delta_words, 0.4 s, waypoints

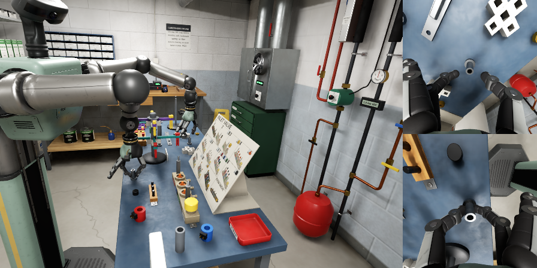R -274 524 882, 1 100 -1, -99 1 -16, 10, tips 0 -15 143, 23 94 136, 0 13 145, -23 94 136. L -52 490 1341, -1 100 -1, 70 1 72, 41, tips 0 30 145, 23 -98 133, 0 -28 147, -23 -100 131. Base. Camera 564, 2 35 94, 100 -5 0

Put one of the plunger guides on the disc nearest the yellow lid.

R right 46 up 46 near 26 tipaway 1 cw 3 tipright 1 close 10t500520491i500488507m500469483r500488507 L right 0 open 1t500501500i500496496m500500500r500497497 B500500500
